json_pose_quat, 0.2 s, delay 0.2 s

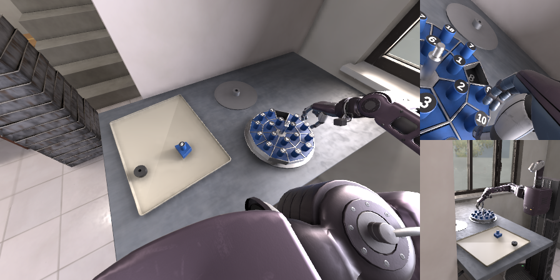R 317 -514 82, 1 -1 -100, 100 -1 1, 30, tips 12 18 105, 20 61 106, 5 61 105, -8 34 56, -18 33 49. Base. Head -20 57. Camera 115 -28 508, 51 -18 -84, -34 -94 0
{"arm": {"position": [0.317, -0.514, 0.082], "rotation": [0.010, 0.709, 0.705, -0.001], "gripper": 0.030, "thumb": [0.012, 0.018, 0.105], "index": [0.020, 0.061, 0.106], "middle": [0.005, 0.061, 0.105], "ring": [-0.008, 0.034, 0.056], "little": [-0.018, 0.033, 0.049]}, "base": [0.000, 0.000, 0.000], "head": [-0.350, 1.002]}

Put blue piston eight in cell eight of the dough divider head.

{"arm": {"position": [0.330, -0.435, 0.132], "rotation": [0.008, 0.634, 0.773, -0.002], "little": [-0.018, 0.033, 0.050]}}
